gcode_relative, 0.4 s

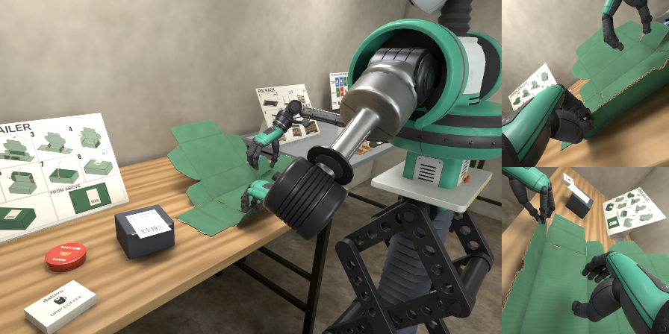R 495 8 892, 1 4 -100, 29 96 4, 50, tips 15 15 124, 21 79 125, 4 79 125, -12 80 122, -28 82 109. L 371 191 840, 49 -1 -87, -87 -2 -49, 0, tips 17 -40 123, 22 -52 126, 2 -49 125, -12 -47 121, -27 -49 110. Base. Camera -207 850 1308, 63 -69 -36, -72 -69 6

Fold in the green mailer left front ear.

T1 G91 G1 X5.6 Y9.3 Z-72.4 A-0.7 B0.2 C1.2 S49.8
